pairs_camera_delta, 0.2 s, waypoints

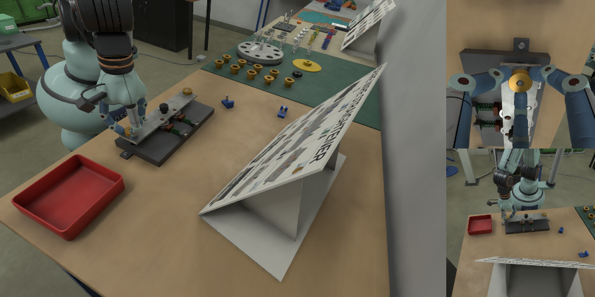R -218 -46 533, -12 72 69, -59 -61 53, 27, tips 0 -21 147, 17 10 147, -20 12 147. Base. Camera 423, 12 -72 -68

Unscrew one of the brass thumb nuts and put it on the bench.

position x=+0 y=+0 z=+0 grip=-18 thumb thumb_x=+0 thumb_y=+12 thumb_z=-5 index index_x=-12 index_y=-7 index_z=-7 middle middle_x=+14 middle_y=-8 middle_z=-6 | base forward=+0 left=+0 turn_left=+0.0
